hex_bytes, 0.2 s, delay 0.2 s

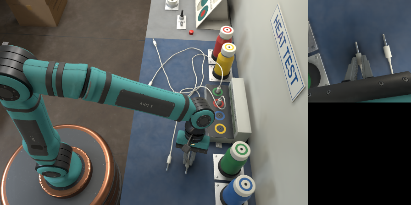R 118 891 334, -9 92 -38, -97 0 23, 12. Camera 906, -1 83 56, 100 1 0

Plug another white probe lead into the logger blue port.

85B7EF64E86672484AFFF
